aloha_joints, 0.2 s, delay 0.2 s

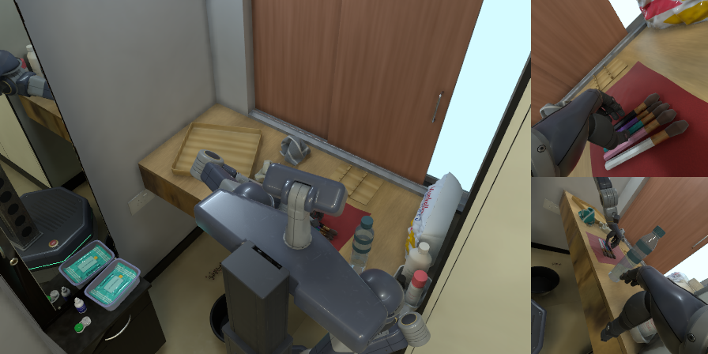R joints 25 -24 18 141 67 -107 -68, 248 -151 902, 18 25 -95, 54 78 31, 96, tips 15 -12 123, 21 106 124, 4 106 125, -13 107 122, -28 104 102. L joints 72 80 -127 121 10 -50 85, 424 231 830, 13 -1 -99, -99 3 -13, 27, tips 15 -26 125, 21 -68 126, 4 -68 125, -12 -68 122, -28 -70 109. Torso joints 554. Base. Camera -515 -427 2235, 50 49 -72, 69 -73 -1
[1.258, 1.393, -2.209, 2.120, 0.170, -0.880, 1.492, 0.28, 0.015, -0.026, 0.125, 0.021, -0.068, 0.126, 0.004, -0.068, 0.125, -0.012, -0.068, 0.122, -0.028, -0.070, 0.109, 0.433, -0.420, 0.320, 2.455, 1.176, -1.875, -1.193, 1.00, 0.015, -0.012, 0.123, 0.021, 0.106, 0.124, 0.004, 0.106, 0.125, -0.013, 0.107, 0.122, -0.028, 0.104, 0.102, 0.554, 0.000, 0.000, 0.000]

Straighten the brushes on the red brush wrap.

[1.224, 1.425, -2.192, 2.138, 0.231, -0.918, 1.503, 0.79, 0.015, 0.003, 0.125, 0.021, -0.096, 0.126, 0.004, -0.091, 0.127, -0.012, -0.092, 0.123, -0.028, -0.097, 0.106, 0.433, -0.413, 0.322, 2.459, 1.179, -1.883, -1.184, 1.00, 0.015, -0.012, 0.123, 0.021, 0.106, 0.124, 0.004, 0.106, 0.125, -0.013, 0.107, 0.122, -0.028, 0.104, 0.102, 0.552, 0.000, 0.000, 0.000]
